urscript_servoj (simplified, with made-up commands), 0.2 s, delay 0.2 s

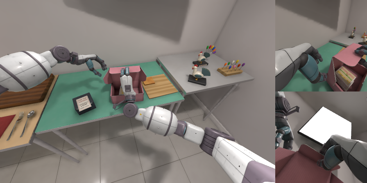R joints 57 27 -63 104 -85 -66 101, 768 -8 236, 100 -4 -3, 3 0 100, 13, tips 22 40 153, 30 74 155, 6 75 155. L joints 97 49 -76 84 102 -42 10, 849 156 210, -11 -50 -86, -92 39 -11, 50, tips 22 -22 153, 30 -93 155, 6 -93 154. Torso joints 473. Base. Head -8 46. Camera 199 -11 635, 69 -10 -72, -14 -99 0
right: servoj([0.9882, 0.4731, -1.0988, 1.8152, -1.4863, -1.1490, 1.7639])
right: rq_move(226)
right: set_thumb([0.022, 0.040, 0.153])
right: set_index([0.030, 0.074, 0.155])
right: set_middle([0.006, 0.075, 0.155])
left: servoj([1.6875, 0.8492, -1.3253, 1.4710, 1.7784, -0.7380, 0.1702])
left: rq_move(147)
left: set_thumb([0.022, -0.022, 0.153])
left: set_index([0.030, -0.093, 0.155])
left: set_middle([0.006, -0.093, 0.154])
set_torso([0.473])
set_base([0.000, 0.000, 0.0000])
set_head([-0.1388, 0.7988])

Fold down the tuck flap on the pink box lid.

right: servoj([1.0133, 0.4865, -1.0402, 1.9527, -1.2193, -1.1038, 1.5442])
right: rq_move(157)
right: set_thumb([0.022, 0.023, 0.153])
right: set_index([0.030, 0.092, 0.154])
right: set_middle([0.006, 0.091, 0.154])
left: servoj([1.6841, 0.8528, -1.3242, 1.4783, 1.7733, -0.7283, 0.1696])
left: set_index([0.030, -0.094, 0.155])
set_base([0.000, 0.000, 0.0002])
set_head([-0.1377, 0.7989])
